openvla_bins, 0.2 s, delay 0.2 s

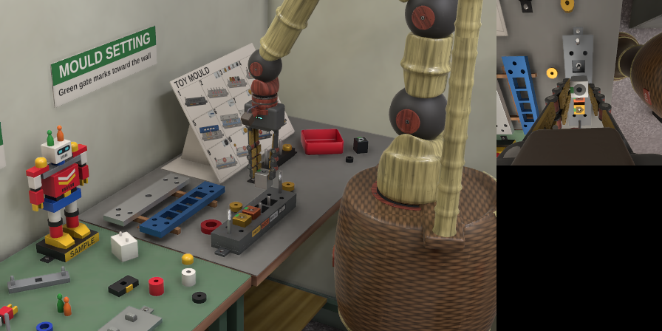R 40 10 2075, 0 91 42, 87 21 -44, 35. Base. Camera 1017, 0 -91 -42

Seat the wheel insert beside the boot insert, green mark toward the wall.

128 135 131 129 129 128 50 128 128 128
